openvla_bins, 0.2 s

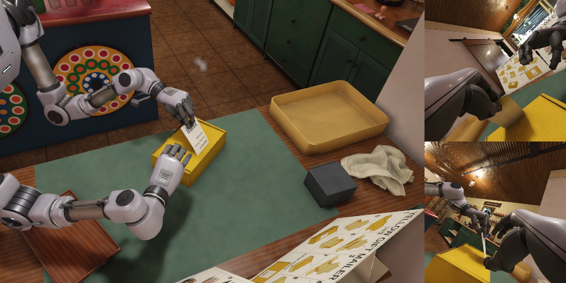R -120 54 947, 14 -19 97, 30 -93 -22, 50, tips 15 15 124, 23 79 125, 5 79 126, -14 79 121, -35 80 110. L -78 -55 1053, 51 80 32, -63 9 77, 0, tips 15 -40 124, 21 -49 125, 5 -48 125, -12 -43 56, -28 -40 51. Base. Camera 888, 5 -69 -72

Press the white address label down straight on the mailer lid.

134 124 137 128 128 128 132 128 128 128 128 128 128 128 128 128 128 128 128 128 128 128 120 133 140 128 126 130 0 128 128 128 128 128 128 128 128 128 128 128 128 128 128 128 128 128 128
